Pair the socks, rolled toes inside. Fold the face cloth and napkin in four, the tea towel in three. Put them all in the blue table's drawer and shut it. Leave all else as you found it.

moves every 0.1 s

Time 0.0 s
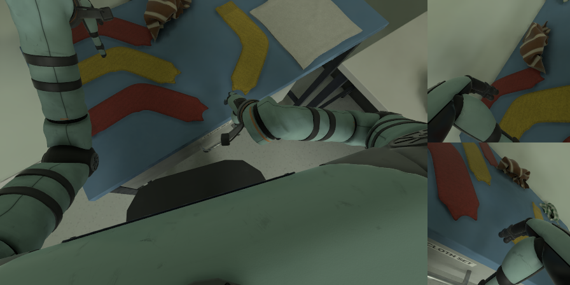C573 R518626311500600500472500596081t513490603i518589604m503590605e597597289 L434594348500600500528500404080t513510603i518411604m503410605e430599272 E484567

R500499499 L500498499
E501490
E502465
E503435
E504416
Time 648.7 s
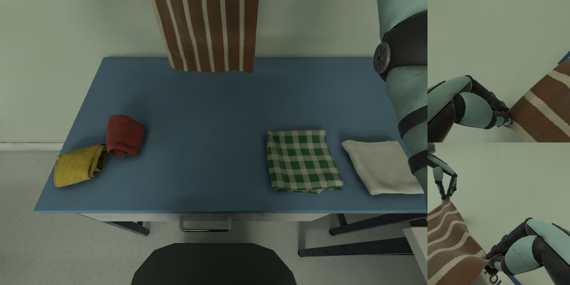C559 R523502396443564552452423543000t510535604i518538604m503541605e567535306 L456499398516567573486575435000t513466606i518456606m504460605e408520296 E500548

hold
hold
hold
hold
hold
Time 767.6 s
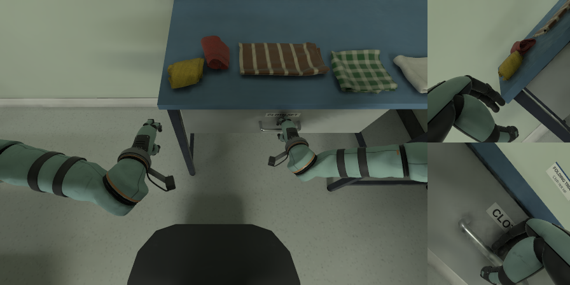C563 R560648342501586550500450586027t513519604i518559605m503559605e611572279 L462613314500590544500544410034t513484604i518437606m503438606e390568282 E500552

hold
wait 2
Rt500505500i500495500m500495500
hold
Rt500505500i500495500m500495500
Rt500504500i500495500m500494500
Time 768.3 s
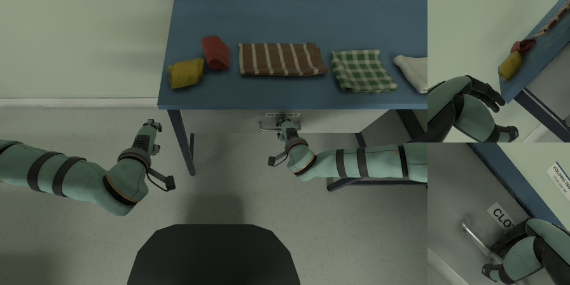C563 R559648342501586550500450586018t513524604i518555605m504555605e611573279 L462613314500590544500544410034t513484604i518437606m503438606e390568282 E500552

Rt500504500i500495500m500495500
Rt500504500i500495500m500494500
Rt500504500i500494500m500494500
Rt500504500i500494500m500494500
Rt500504500i500494500m500498500
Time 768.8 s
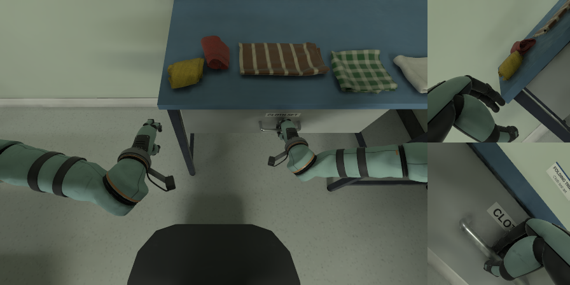C563 R559648342501586550500450586006t513529605i518548606m503548606e611573279 L462613314500590544500544410034t513484604i518437606m503438606e390568282 E500552

Rt500501500i500498499m500498499
Rt501515494i499489495m500494496
Rt503529485i498480489m501489494
Rt505536477i498474485m501486492
Rt505534478
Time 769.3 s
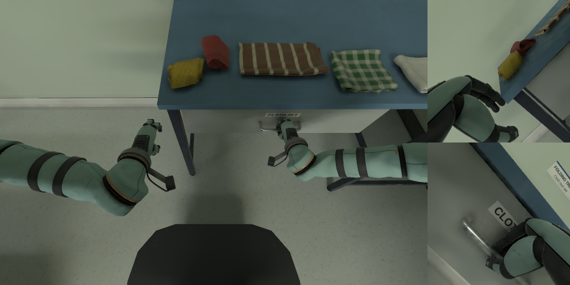C563 R559649342501587550500450587000t513534603i518544605m504543604e610573278 L462613314500590544500544410034t513484604i518437606m503438606e389568281 E500552

Rt505532480
Ri498477486m501491495
hold
hold
hold
R500492497
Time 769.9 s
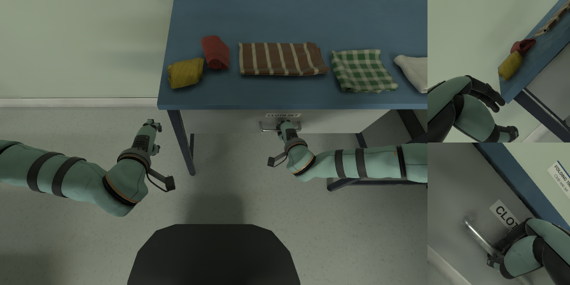C563 R559650341500587550500450587000t513535603i518543604m502540603e610573278 L462613313500590544500544410034t513484604i518437606m503438606e389568281 E500552

R500492495
R500492492
R500492490e502497500
R500492488
R499492488
